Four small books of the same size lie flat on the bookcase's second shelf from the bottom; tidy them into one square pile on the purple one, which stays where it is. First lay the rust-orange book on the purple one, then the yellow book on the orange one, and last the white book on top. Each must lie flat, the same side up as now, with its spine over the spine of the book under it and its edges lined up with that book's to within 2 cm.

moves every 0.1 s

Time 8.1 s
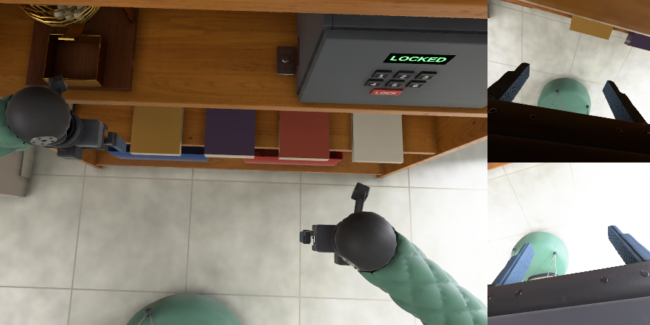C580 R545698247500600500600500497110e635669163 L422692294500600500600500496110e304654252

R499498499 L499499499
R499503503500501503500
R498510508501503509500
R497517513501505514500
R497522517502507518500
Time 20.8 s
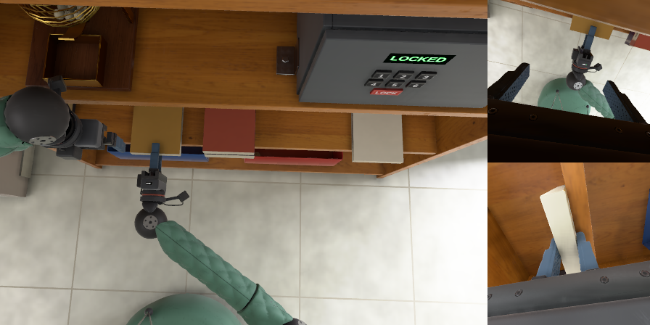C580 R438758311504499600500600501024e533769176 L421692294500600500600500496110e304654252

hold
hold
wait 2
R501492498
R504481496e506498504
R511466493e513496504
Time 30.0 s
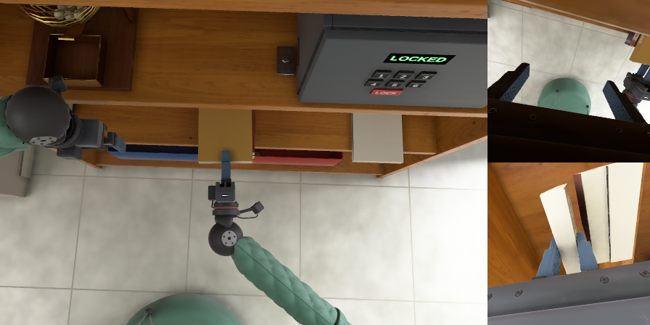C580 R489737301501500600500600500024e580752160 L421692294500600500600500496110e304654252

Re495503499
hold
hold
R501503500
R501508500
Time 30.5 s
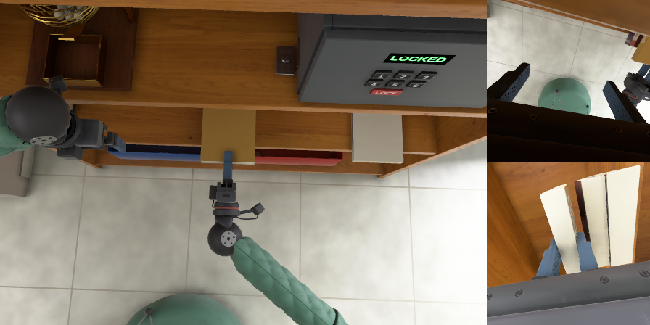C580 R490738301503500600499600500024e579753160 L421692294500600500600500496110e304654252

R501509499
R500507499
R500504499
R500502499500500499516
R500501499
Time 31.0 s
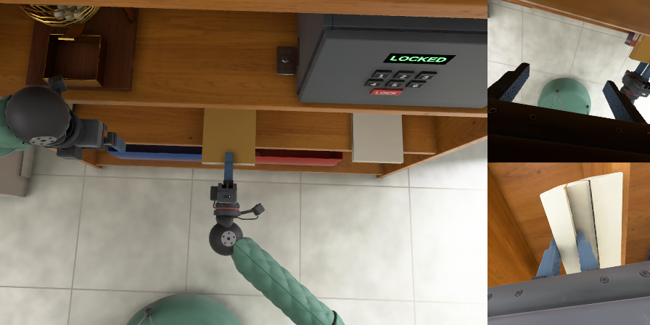C580 R490742301503500600500600500024e578754158 L421692294500600500600500497110e304654252

hold
hold
R500499500
hold
hold
R500499499
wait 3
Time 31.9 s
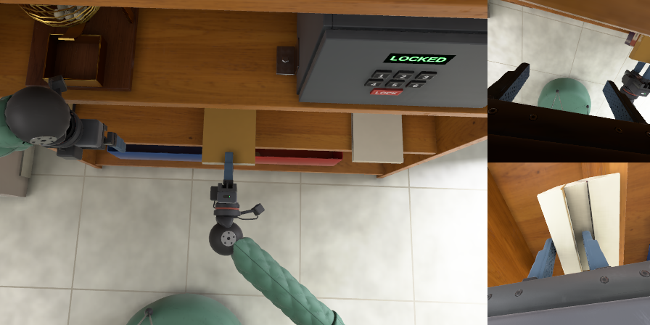C580 R490743301503500600500600500040e578754158 L421692294500600500600500496110e304654252

R500498491
R500498482
R499498477
R499495479
R499488487
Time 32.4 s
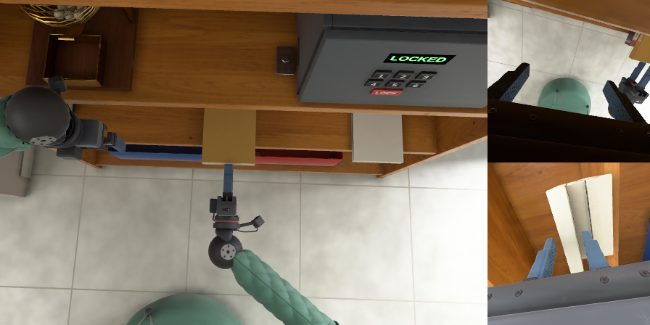C580 R490742292503500600500600500040e580753152 L421692294500600500600500497110e304654252

R500480496
R500482507
R500490514
R501496518
R501498519
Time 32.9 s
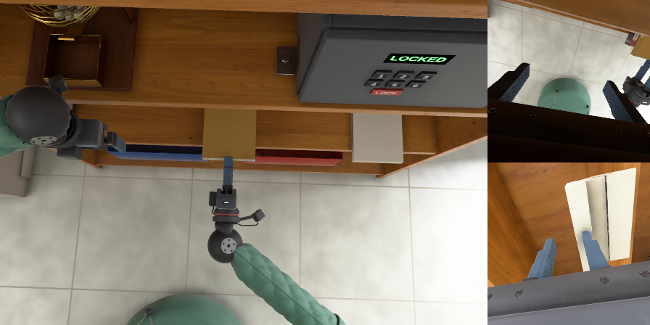C580 R490737298504500600500600500040e580753157 L421692294500600500600500496110e304654252

R500498516
R500498513
hold
R501499502
hold
hold
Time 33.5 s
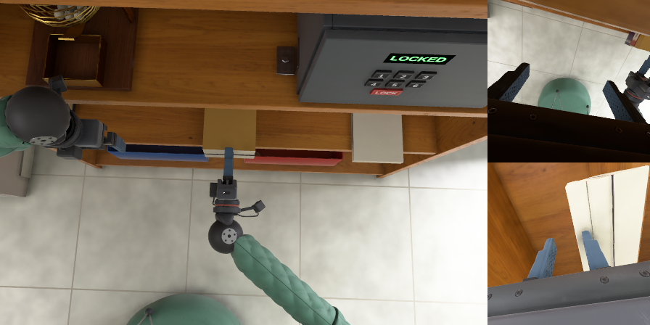C580 R491736302503500600500600500040e579753161 L421692294500600500600500497110e304654252

R504500490
R510502480
R522504472
R533506471
R544510478
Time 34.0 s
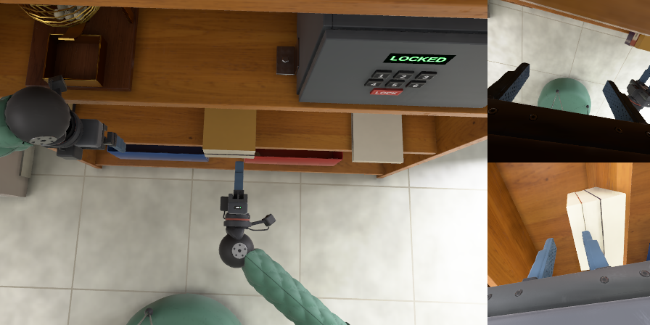C580 R499739292503500600500600500040e588748150 L421692294500600500600500496110e304654252

R548511489500500500510
R553512495500500500500
R554512497
R553511498
R555512498
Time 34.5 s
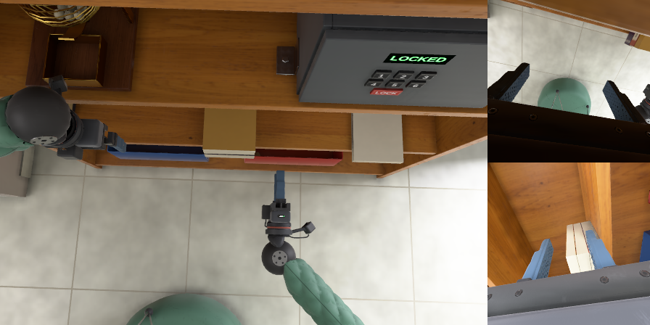C580 R527746289503500600500600500050e605733137 L422692294500600500600500496110e304654252

R553511498e523473486
R554512497e521473487
R552511498e517476488
R552512498e514479488
R554512498e513480489
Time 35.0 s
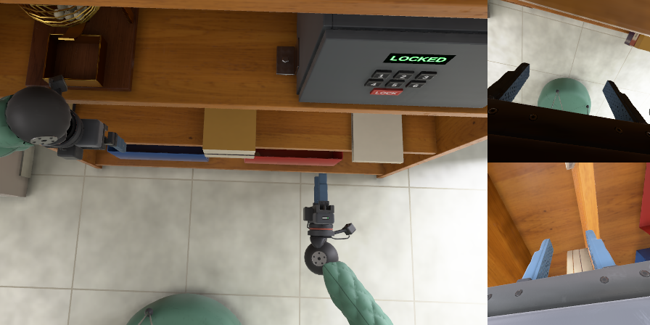C580 R555753288503500600500600500050e616719128 L422692294500600500600500496110e304654252

R553511498e512482491
R552510501e510485495
R551509506e507488500
R547506513
R543503520
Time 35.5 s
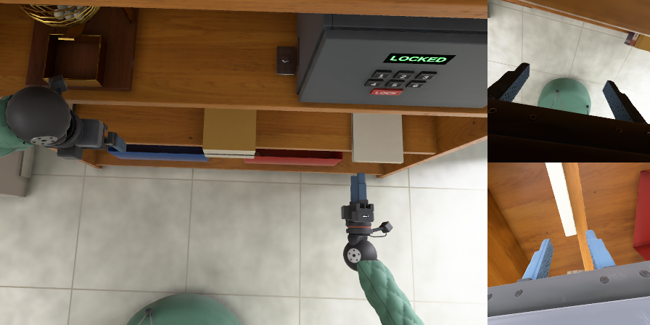C580 R582759290503500600500600500050e621710126 L422692294500600500600500497110e304654252

R535502526
R526500528
R517498527
R510498522
R503498512
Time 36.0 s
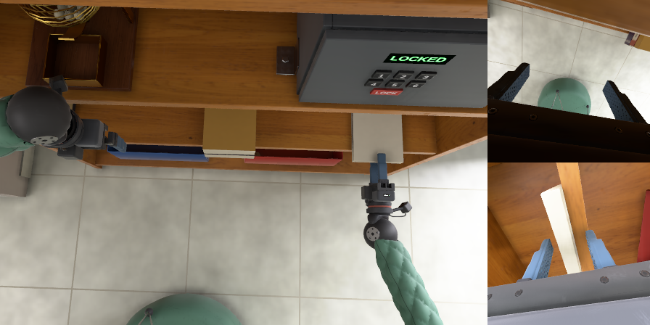C580 R595760304503500600500600500050e619714134 L422692294500600500600500496110e304654252

R500498504
hold
R500498499
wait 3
R499497499
hold
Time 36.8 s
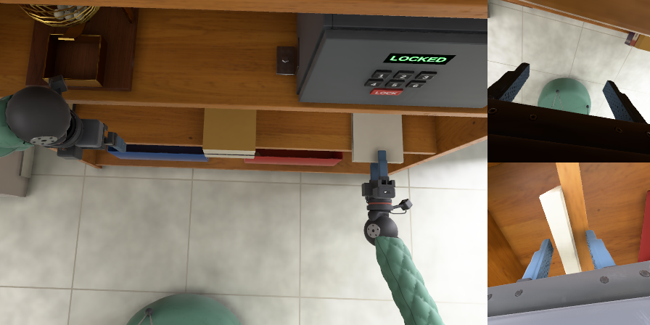C580 R595759305503500600500600500050e619714135 L421692294500600500600500496110e304654252

hold
R500498499
hold
R500498499500500500460
R499498500500500500460
R499498500500500500460
R499498500500500500460
R500498500500500500476
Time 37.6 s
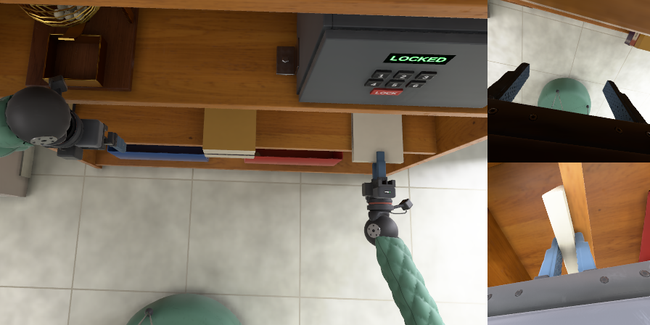C580 R595759305503500600500600500020e619714135 L421692294500600500600500496110e304654252

hold
hold
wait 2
R497491499
R492482497e505493501
R478473496e506491503
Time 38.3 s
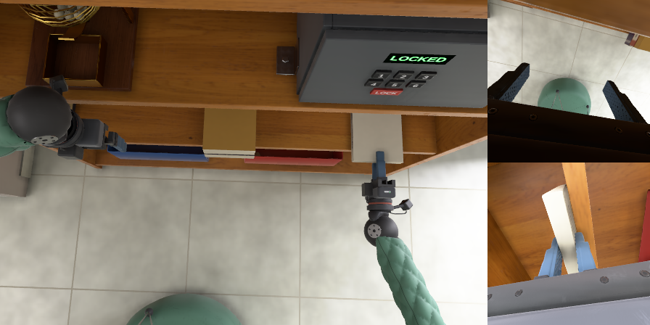C580 R594757305503501600500600499020e620712134 L422692295500600500600500496110e304654252

R463471495e502497505
R453474496e497504507
R449478496e494509510
R446478496e493512511
R447479496e491515513
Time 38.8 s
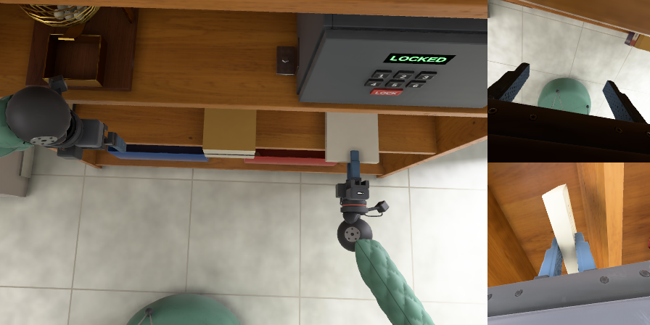C580 R571745303504501600500600499020e621711138 L422692294500600500600500496110e304654252

R447480496e489517514
R447479495e487519515
R447479495e485522516
R448481496e483524517
R446482496e480527519
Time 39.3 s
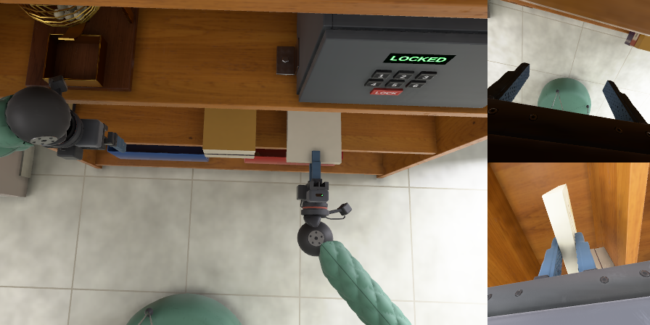C580 R543736301504501600500600499020e616719145 L421692294500600500600500496110e304654252

R446484497e476529520
R445489498502499500500e471533522
R444493500e467535522
R445496500
R444496500502500500500
